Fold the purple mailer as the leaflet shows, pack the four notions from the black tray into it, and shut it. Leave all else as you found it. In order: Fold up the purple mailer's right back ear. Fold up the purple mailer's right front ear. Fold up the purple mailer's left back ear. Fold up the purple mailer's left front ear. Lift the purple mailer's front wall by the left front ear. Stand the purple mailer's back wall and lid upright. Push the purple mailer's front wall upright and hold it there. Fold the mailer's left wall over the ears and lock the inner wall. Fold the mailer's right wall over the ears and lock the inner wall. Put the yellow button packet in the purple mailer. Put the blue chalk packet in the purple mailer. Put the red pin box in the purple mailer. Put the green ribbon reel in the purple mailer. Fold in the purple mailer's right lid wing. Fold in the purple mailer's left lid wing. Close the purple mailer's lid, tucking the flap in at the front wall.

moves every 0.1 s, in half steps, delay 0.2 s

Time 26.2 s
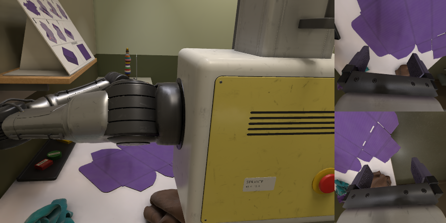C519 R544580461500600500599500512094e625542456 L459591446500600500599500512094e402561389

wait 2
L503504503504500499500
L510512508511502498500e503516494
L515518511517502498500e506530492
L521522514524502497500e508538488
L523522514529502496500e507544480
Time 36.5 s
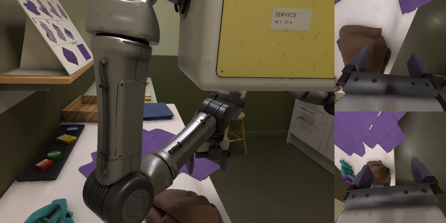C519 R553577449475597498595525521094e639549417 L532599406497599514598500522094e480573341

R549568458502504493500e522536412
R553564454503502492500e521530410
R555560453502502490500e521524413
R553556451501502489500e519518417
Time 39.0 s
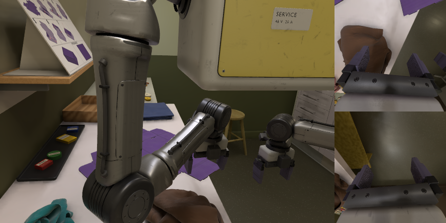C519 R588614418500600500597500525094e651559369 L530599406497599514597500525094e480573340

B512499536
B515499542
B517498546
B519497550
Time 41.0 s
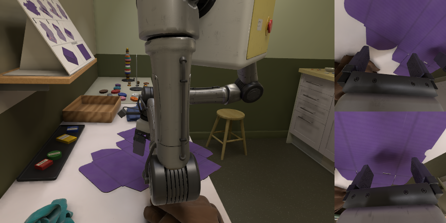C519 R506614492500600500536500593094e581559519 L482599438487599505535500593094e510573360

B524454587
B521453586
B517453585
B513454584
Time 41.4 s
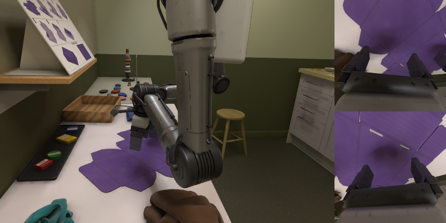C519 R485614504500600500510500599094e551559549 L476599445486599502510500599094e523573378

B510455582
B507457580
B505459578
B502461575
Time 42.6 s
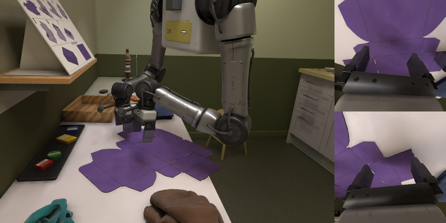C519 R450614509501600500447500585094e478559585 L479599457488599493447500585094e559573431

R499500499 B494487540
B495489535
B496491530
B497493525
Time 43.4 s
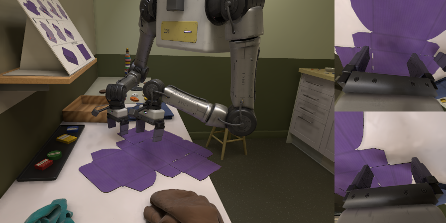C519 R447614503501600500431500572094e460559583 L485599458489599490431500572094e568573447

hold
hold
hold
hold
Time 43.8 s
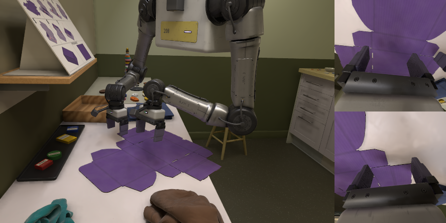C519 R446614502500600500430500572094e459559583 L485599458490599490430500572094e568573448

hold
hold
R500502500500500500460 L509510513501500499496
R499504501500500500460 L521522529503500497500
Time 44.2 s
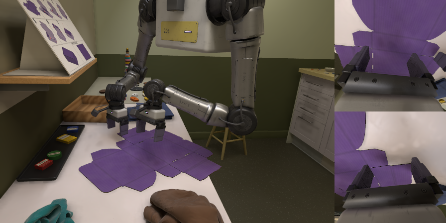C519 R446614502501600500430500572094e459559583 L485599458490599490430500572094e568573448

R500506503500500500460 L537538553506500495500
R501508501 L549552569509498492500
R500510503500500500460 L554560578510498491500
R498514504500500500460 L553560576508500490500
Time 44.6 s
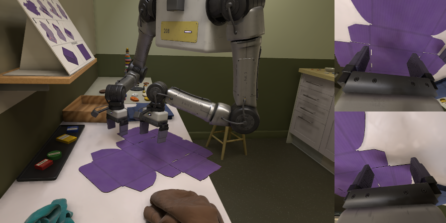C519 R446615503501600500430500572086e459559583 L490603464492599492430500572092e572572451

R498518504500498500460 L545558564506500492500e529490523
R497520503500498500460 L533558548506500495500
R496520501500500500460 L519552526
R496520504500500500460 L508542512
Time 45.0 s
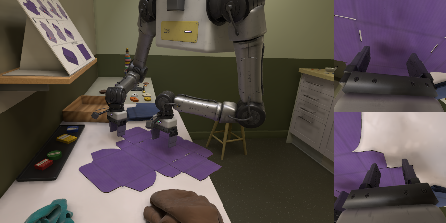C519 R446618503501600500430500571050e460559583 L501616480499600498430500571090e580570458

R498518504 L501528501
R498514504 L500514500501498499500
R500510503 L499508499
R499508501 L500508500
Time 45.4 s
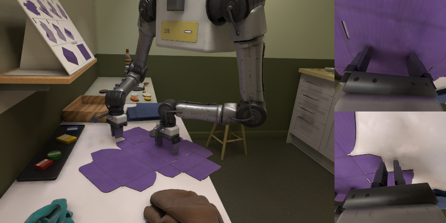C519 R445623504501600500430500571009e460559583 L503626483500600500430500571090e581569459

R499508501 L500510500
R500506500 L500514500
hold
hold
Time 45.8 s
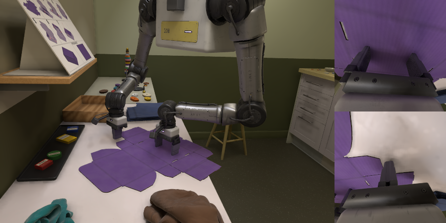C519 R445625504501600500430500571000e460559582 L503626483500600500429500571090e581569459

hold
hold
hold
R497498503
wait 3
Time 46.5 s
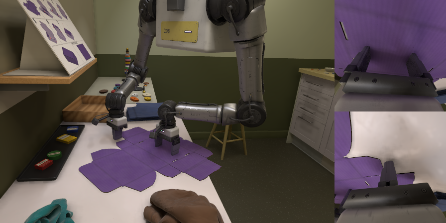C519 R445625505501600500430500571000e460559583 L503626483500600500429500571090e581569459

R504500499
R509504498
R506510497
R503512497
R503508497
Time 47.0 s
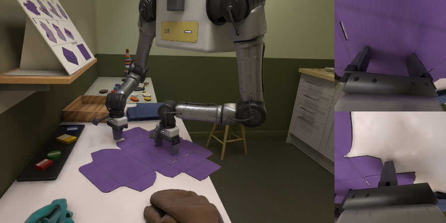C519 R446625504501600500430501571000e461560582 L503626483500600500429500571090e581569459

R503504497
R503502497
R503500494
R505500493
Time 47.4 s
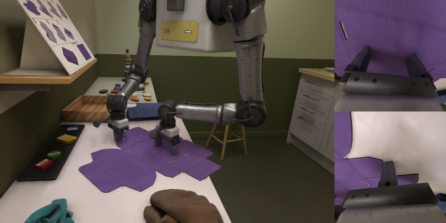C519 R447627503501600500430500571000e462561581 L503626483500600500429500571090e581569459

R505500493
R505494493496498498500
R506488495492498494500
R506480495486500488500
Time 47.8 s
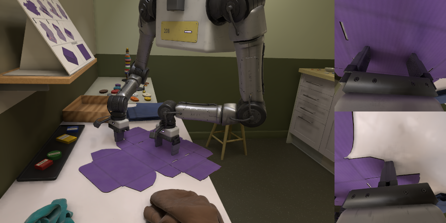C519 R448627503500600501430500571000e462561580 L503626483500600500429500571090e581569459

R506476495485500484500
R507474493482500481500
R510474491478500479500
R512474489478500479500 L501514499500502500500
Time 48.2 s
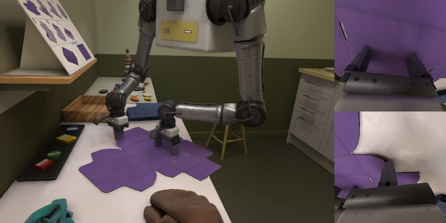C519 R448623502509599492430512570000e460558584 L503626483500600500429500570090e581569459

R515474487478500479500
R521474481478500479500
R528474474480500481500
R540476464484500485500
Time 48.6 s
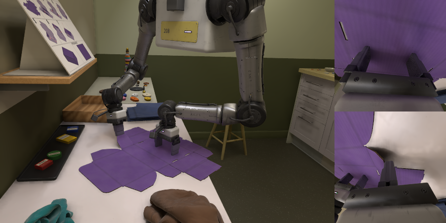C519 R450617500523594477433533567000e459555588 L503626483500600500429500570090e581569459

R547482454489500488500
R551494449
R552510447501500501500
R552532450509500510500
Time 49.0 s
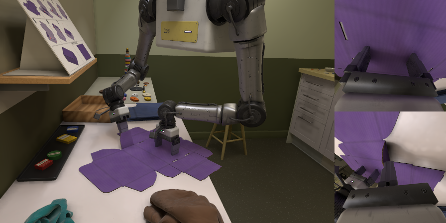C519 R458613492533589468437546563000e463559584 L503626483500600500429500570090e581569459

R546546455518500519500
R537550463526500525500
R528542472527500527500
R506508492
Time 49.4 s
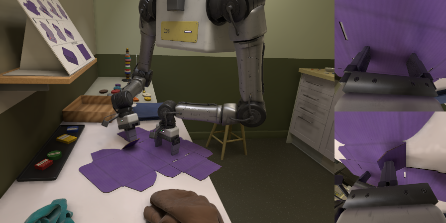C519 R469620482524594476433534567000e471567571 L503626483500600500429500570090e581569460

R487470515503500503500
R464438535499500499500
R458424543
R468436548501500501500
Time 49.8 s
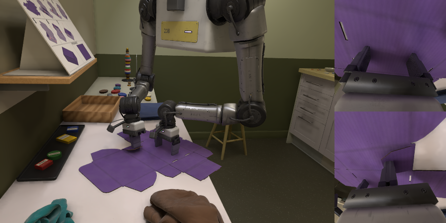C519 R469619481515598485431521569000e470567571 L503626483500600500429500570090e581569460

R485462555507500505500
R499488576511500509500
R508508601512500513500
R516520618513500515500
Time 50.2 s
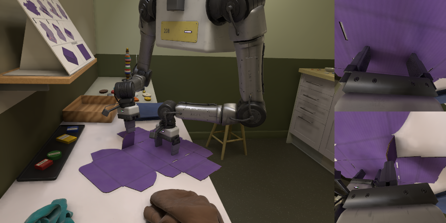C519 R464607492513598487431518570000e467561582 L503626483500600500429500570090e581569460

R521524618515500513500
R533532613512500510500
R546542607507500507500
R558550596504500504500
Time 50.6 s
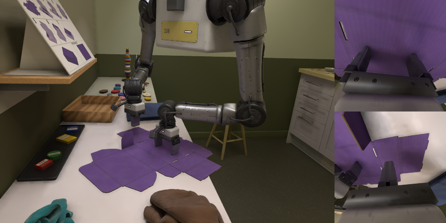C519 R468612517503600497430504571000e470549601 L503626483500600500429500570090e581569459

R561552585
R549542563
R533528543
R516514521
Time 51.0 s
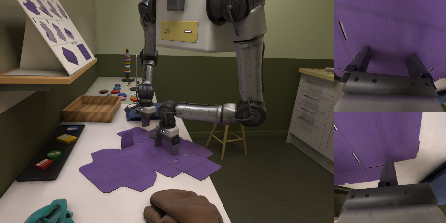C519 R478621535500600500430500571000e476541609 L503626483500600500429500570090e581569459

R508506509
hold
hold
hold
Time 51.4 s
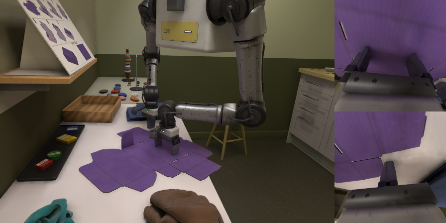C519 R483625541500600500430500571000e478538612 L503626483500600500429500570090e581569459

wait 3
R499502499
hold
R500500500
hold
hold
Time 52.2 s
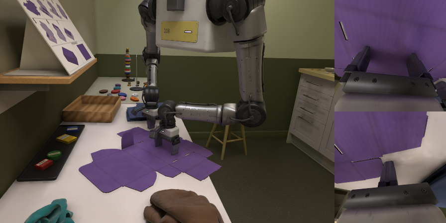C519 R483625541500600500430500571000e478538611 L503626483500600500429500570090e581569459

R500506500
R504512499
R504510496
R504504496
R504502496
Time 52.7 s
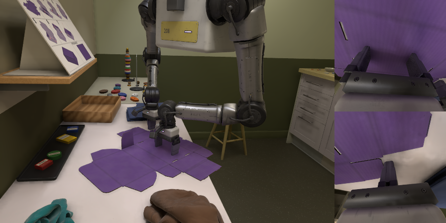C519 R484627540500600500430500571000e479539611 L503626483500600500429500570090e581569460

R506502495
R507502493
R506500492
R507494493496500496500
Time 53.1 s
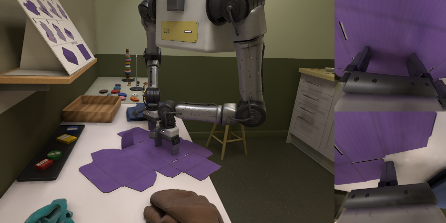C519 R485627540500600500429500571000e480540610 L503626483500600500429500570090e581569459

R507488493493500493500
R503482494488500490500 L500514500
R505476493482500484500
R506474492480500481500
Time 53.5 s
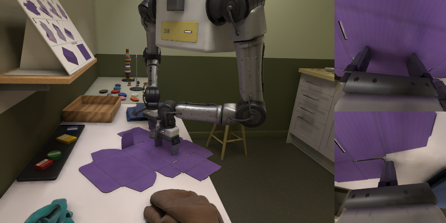C519 R485625539504600496429505571000e478538612 L503626483500600500429500571090e581569459

R508472490480500481500
R510474488480500481500
R513474485478500479500
R519472480478500479500
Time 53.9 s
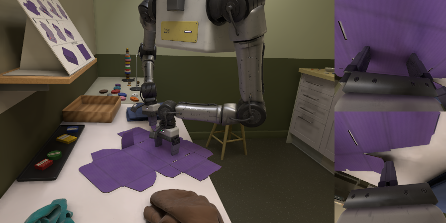C519 R486620538517597483431525568000e470532615 L503626483500600500429500571090e581569459

R525472471481500479500
R536476462484500482500
R543482455486500488500
R550494451e536540478
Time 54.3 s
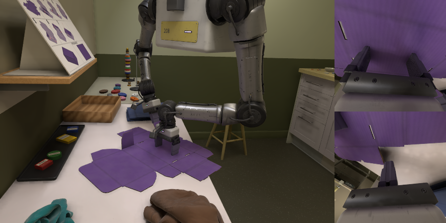C519 R492614532531590470436543564000e466530616 L503626483500600500429500571090e581569459

R553510449501500501500
R550530451512500510500
R546546455520500519500
R539550462526500525500
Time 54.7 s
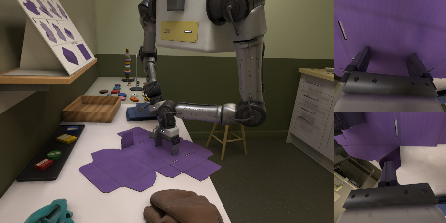C519 R502616522530591470436542564000e478541609 L503626483500600500429500571090e581569459

R528542472527500527500
R509512492
R488480511503500503500
R473458527497500497500
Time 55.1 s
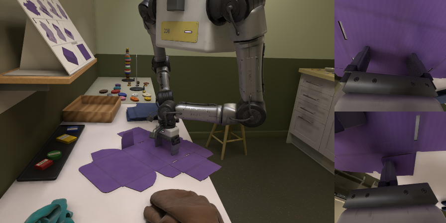C519 R509623515515598485431521569000e495550599 L503626483500600500429500571090e580569460

R470446530 L500512500
R469444528500500500500 L501504499
R471448524503500503540 L506494497500500500460
R471464504505500506540 L509480492500500500460
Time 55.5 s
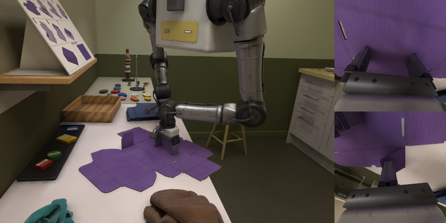C519 R503613521516597484431522569000e489544606 L503626483500600500429500571090e581569459

R473482482508500509540 L511472485500500500460
R469500458511500512540 L511478471
R466514445514500512540 L515488460500500500460
R467522438514500512540 L517494444500500500460e520498457
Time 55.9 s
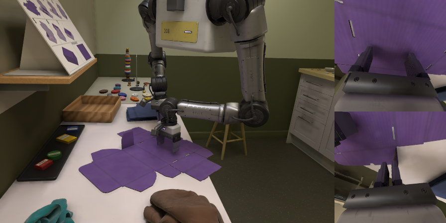C519 R496608519510599490430514570019e488547603 L505622480500600500429500571071e584569458

R473528438512500513540 L520496430500500500460
R486544434507500510540 L521494419500500500460
R503556438503498506540 L522494417500500500460
R519564447500498500534 L525496420499500499465
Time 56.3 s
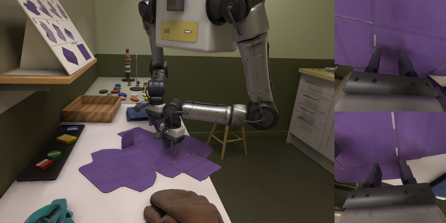C519 R490611507501600499430501571052e491557591 L508621469500600500429499571040e587568451

R525560456499500499500 L526498425
R517542460e506518459 L519502423
R510530466 L514510420
R507520480 L513520428
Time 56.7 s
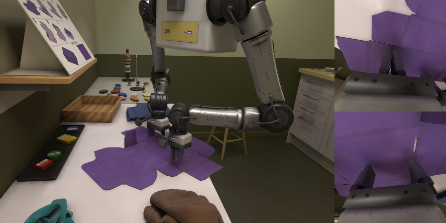C519 R494623495500600501429499571090e494565576 L514620449500600500429500571000e594565437

R504512496 L511526441
R501508501 L506522459
R499508501 L501514475
R499510501 L501508489
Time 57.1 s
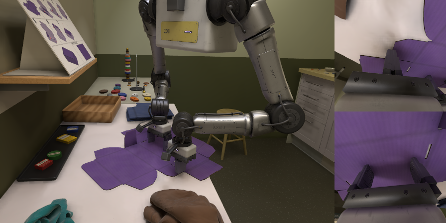C519 R495626492500600500429500571090e494566573 L516624436500600500429500571000e596563429

R499514501 L500504494
hold
hold
hold
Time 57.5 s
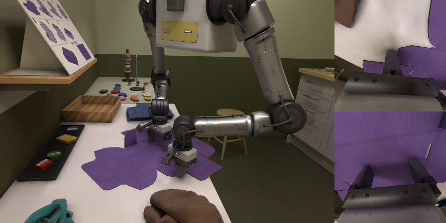C519 R495626492500600500429500571090e494566573 L516625434500600500429500571000e596563428

hold
hold
L501498499
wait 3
L501506501500506500500
L501512504500510500500
L498510504
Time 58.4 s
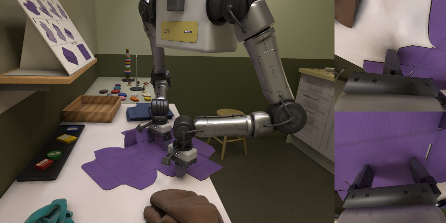C519 R495626492500600500429500571090e494566573 L516625434500600500429500571000e596563428

L496506504e495500494
L494502505e496500496
L493502507e496502501
L491502508e494504505
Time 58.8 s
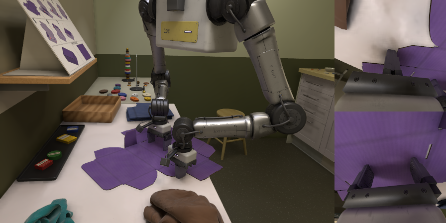C519 R495626492500600500429500571090e494566573 L516627435501600500432501574000e595563427

L493500507501502501500e496504504
L494496505504502504500
L494488505507500507500
L494480505512500510500
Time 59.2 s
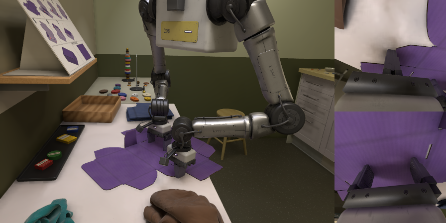C519 R495626492500600500429500571090e494566573 L515627436500600500433500574000e595563428

L493476507516500515500
L492474510520500519500
L491474511522500521500
L488474514522500521500
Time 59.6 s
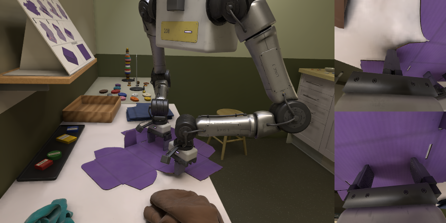C519 R495626492500600500429500571090e494566573 L515622437490599511433485573000e599560425

L485474516522500521500
L481472523522500521500
L475474529520500519500
L466478539518500516500
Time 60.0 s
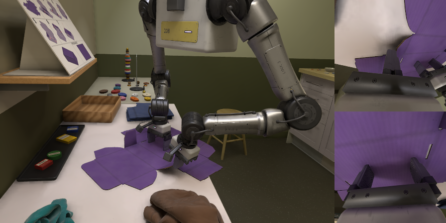C519 R495626492500600500429500571090e494566573 L512616439476594526437465569000e603557423

L458480546514500512500
L452492552505500506500
L448510556499500499500
L451530553488500490500
